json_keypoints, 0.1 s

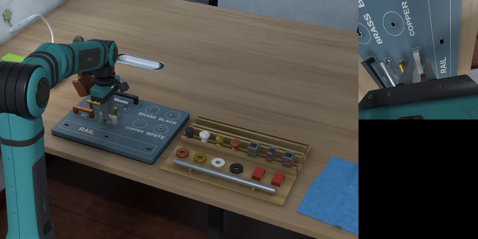R 681 36 811, 0 0 -100, -99 16 0, 26. Camera -801 -661 1935, 78 24 -58, 28 -96 -2
{"arm": {"points": [681.5, 36.7, 931.1, 704.1, 32.3, 811.1, 658.7, 39.9, 811.1]}}

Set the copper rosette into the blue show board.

{"arm": {"points": [671.0, 1.4, 970.4, 707.5, -5.3, 850.5, 634.5, 6.9, 850.4]}}
